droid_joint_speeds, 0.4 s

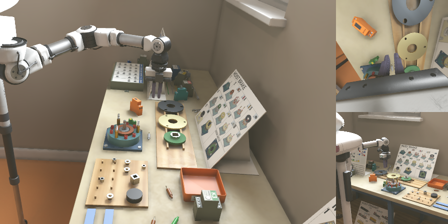R joints -48 103 87 82 77 95 53, 813 60 137, 0 -1 -100, 100 4 0, 13. Torso joints 607. Base. Camera 692 -1167 684, 13 88 -45, 99 -9 11

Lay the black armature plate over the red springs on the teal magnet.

[0.22, -0.08, 0.12, -0.93, 0.14, 0.04, 0.83, 0.88, 0.000, 0.000, 0.000, 0.000]
